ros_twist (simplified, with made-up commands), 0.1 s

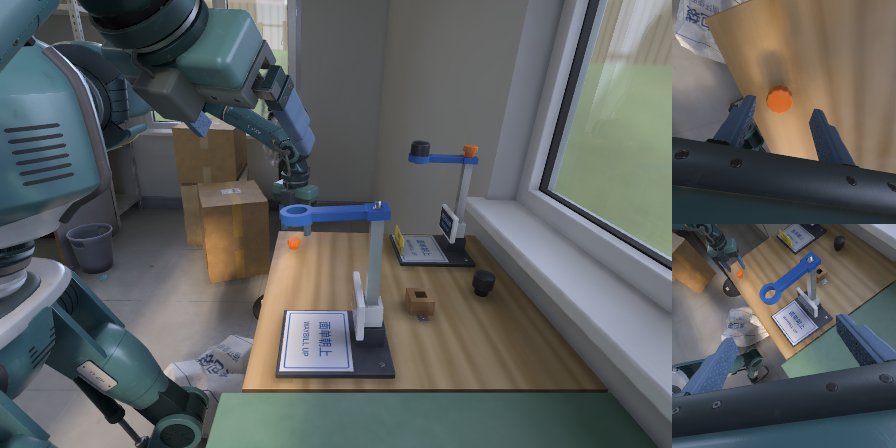R 379 -132 409, 30 68 -67, 90 -43 -3, 110. L 393 418 60, 1 0 -100, 86 -51 1, 61. Base. Camera 446 -510 478, 5 92 -40, 100 -4 4

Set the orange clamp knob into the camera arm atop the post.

right_twist: {linear: {x: 0.000, y: 0.000, z: 0.000}, angular: {x: 0.00, y: 0.00, z: 0.00}}
right_gripper: {position: 0.110}
left_twist: {linear: {x: -0.013, y: 0.001, z: -0.077}, angular: {x: 0.00, y: 0.00, z: 0.00}}
left_gripper: {position: 0.045}
cmd_vel: {linear: {x: 0.000, y: 0.000}, angular: {z: 0.00}}
